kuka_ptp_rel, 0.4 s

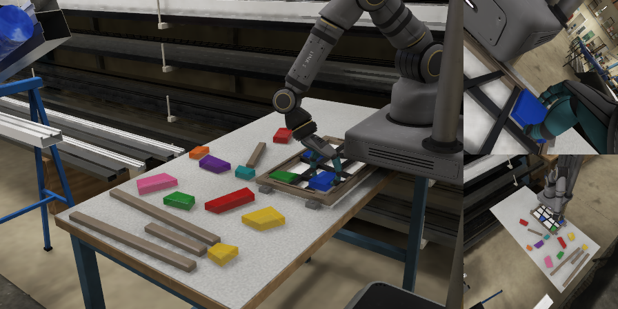R joints -64 38 -12 114 -138 -62 23, 175 281 47, 0 -1 -100, -100 2 0, 43, tips 13 11 104, 18 66 105, 3 67 105. Torso joints 580. Base. Camera -335 1242 575, 59 -70 -39, -77 -63 -4

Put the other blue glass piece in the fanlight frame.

PTP_REL {A1 0.37, A2 1.89, A3 0.42, A4 -0.63, A5 0.65, A6 0.97, A7 -0.93}
GRIP(27.7)
